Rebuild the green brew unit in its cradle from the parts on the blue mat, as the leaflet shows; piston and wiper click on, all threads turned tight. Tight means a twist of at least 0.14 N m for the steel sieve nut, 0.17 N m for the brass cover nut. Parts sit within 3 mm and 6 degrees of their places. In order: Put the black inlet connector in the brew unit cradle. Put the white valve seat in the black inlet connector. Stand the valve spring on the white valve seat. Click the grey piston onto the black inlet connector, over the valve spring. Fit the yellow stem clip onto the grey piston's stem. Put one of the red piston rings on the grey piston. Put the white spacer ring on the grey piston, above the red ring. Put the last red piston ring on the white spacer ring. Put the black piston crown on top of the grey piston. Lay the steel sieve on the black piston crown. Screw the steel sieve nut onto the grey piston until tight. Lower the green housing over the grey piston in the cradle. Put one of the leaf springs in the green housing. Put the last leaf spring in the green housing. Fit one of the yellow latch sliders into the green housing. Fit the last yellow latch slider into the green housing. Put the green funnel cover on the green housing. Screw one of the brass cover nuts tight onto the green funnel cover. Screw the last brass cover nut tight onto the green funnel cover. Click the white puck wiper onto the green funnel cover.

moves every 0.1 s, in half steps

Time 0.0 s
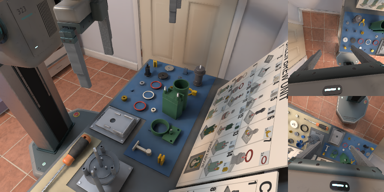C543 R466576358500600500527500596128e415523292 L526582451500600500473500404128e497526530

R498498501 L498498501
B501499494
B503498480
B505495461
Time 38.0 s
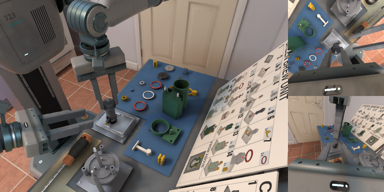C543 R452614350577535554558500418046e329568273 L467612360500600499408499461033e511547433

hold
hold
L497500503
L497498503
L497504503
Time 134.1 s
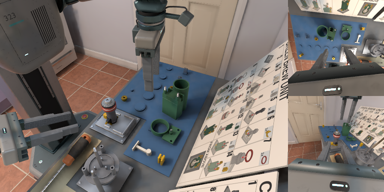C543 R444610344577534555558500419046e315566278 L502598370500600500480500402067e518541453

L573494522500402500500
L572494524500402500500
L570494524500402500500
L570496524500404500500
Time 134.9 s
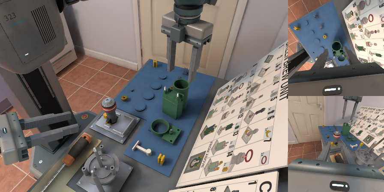C543 R444610344577534555558500419046e315566278 L524599376500600500572500431067e520541461

hold
hold
hold
L499502502
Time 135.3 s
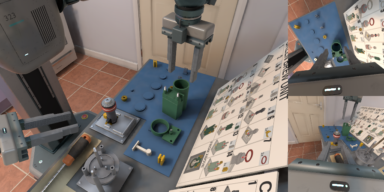C543 R444610344577534555558500419046e315566278 L524599377500600500574500433067e520541461

L499522502
L499546502
L499564502e505532504
L499568504
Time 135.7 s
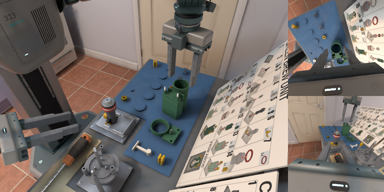C543 R444610344577534555558500419046e315566278 L524605376500600500574500433067e520544461

L499564502
L499554504
L499536502
hold
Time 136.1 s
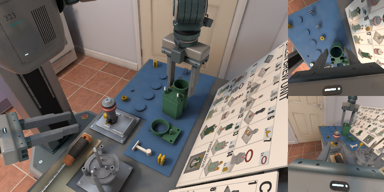C543 R444610344577534555558500419046e315566278 L524615377500600500574500433067e521549462

hold
L499498502500498500474
hold
L499498504
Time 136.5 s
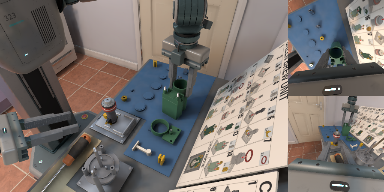C543 R444610344577534555558500419046e315566278 L524615376500600500575500433052e521549462

hold
L499494504
L499474502
L494452500500496500500
L469432493498474499500
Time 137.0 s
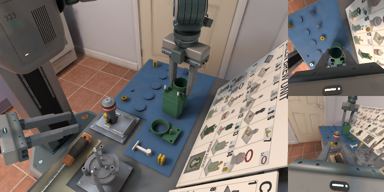C543 R444611344577534555558500419046e315566278 L524614377500600501575500434052e521548461

L437428487498446501500
L408430479498422501500
L393436473499408502500
L388440471499404502500e477442456
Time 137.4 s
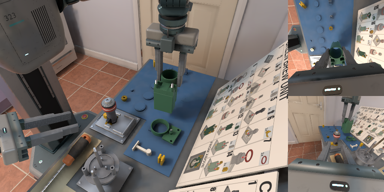C543 R444610344577534555558500419046e315566278 L512602373500600500594499466052e519540458

L386444471499400502500
L387444473500400500500
L385444472499400502500
L387444473499400502500
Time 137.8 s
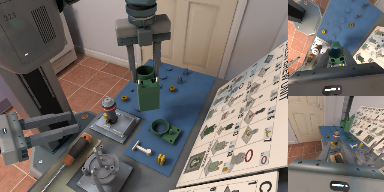C543 R444610344577534555558500419046e315566278 L493593368500600500597499522052e514529450

L387444473498400501500
L387444473498400499500
L391450474498404499500
L410476479500422500500e454448456
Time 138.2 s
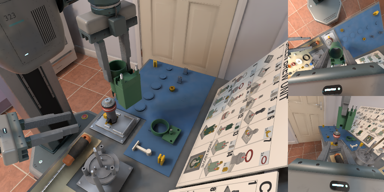C543 R444610344577534555558500419046e315566278 L475584362500600500570500572052e506518441

L438504485499444502500
L467514493499468502500
L486510498
hold
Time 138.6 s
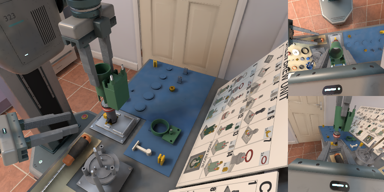C543 R444611344576534555558500419046e315566278 L467585360499600500549500587052e503515437

hold
L499496504499500498500
hold
hold
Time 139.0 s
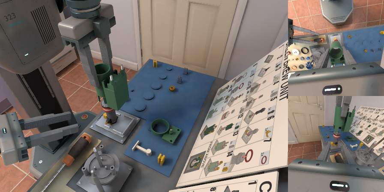C543 R444610344577534555558500419046e315566278 L466585360500600500549500587052e503514437

hold
hold
L498512501
L498526501500502500500
L497534503
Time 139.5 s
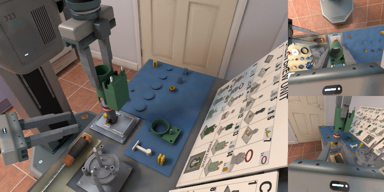C543 R444610344577534555558500419046e315566278 L466587360500600500549500587052e503515437

L499528504
L499520504
L499516504
hold
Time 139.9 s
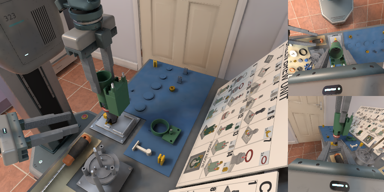C543 R444610344577534555558500419046e315566278 L466591360500600500550500587052e504518436

L499504502
L499500502
hold
hold
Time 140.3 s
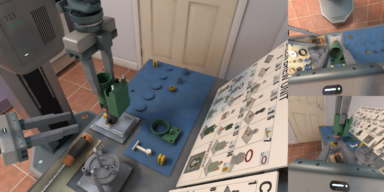C543 R444610344577534555558500419046e315566278 L466593360500600500550500587052e504518436

hold
L499518504
L499540504
L499558504
L499562502
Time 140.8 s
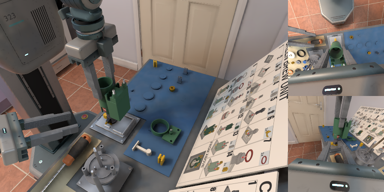C543 R444610344577534555558500419046e315566278 L466598360500600500550500587052e505521435

L499558502
L499550504
L499532504
hold
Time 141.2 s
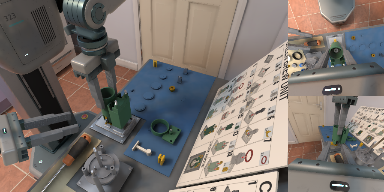C543 R444610344577534555558500419046e315566278 L466608360500600500550500587052e506526434

hold
hold
hold
L499500502
L501506502
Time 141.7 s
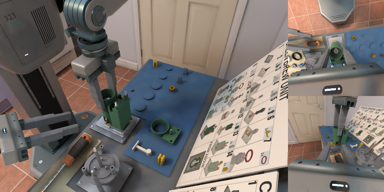C543 R444610344577534555558500419046e315566278 L466608360500600500550500587052e506527434

L499510502
L499512504
L499508504
L499504504
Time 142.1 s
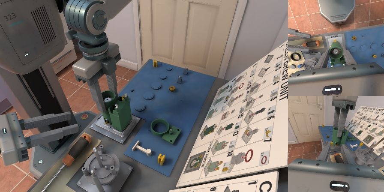C543 R444610344577534555558500419046e315566278 L466611360500600500550500587052e507528434

hold
hold
hold
L499502502
L499508502
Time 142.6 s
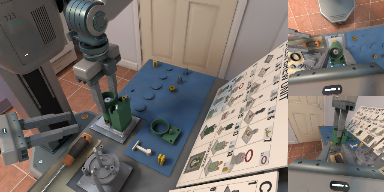C543 R444610344577534555558500419046e315566278 L466611360500600500550500587052e507528434

hold
L499504502500500500511
hold
hold
hold
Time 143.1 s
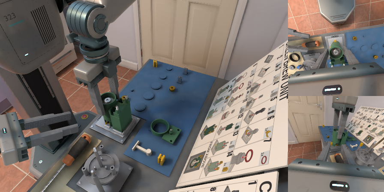C543 R444610344577534555558500419046e315566278 L466612360500600500550500587063e507529433

L499496502
L499476502
L499450504
L501414504
L508396510
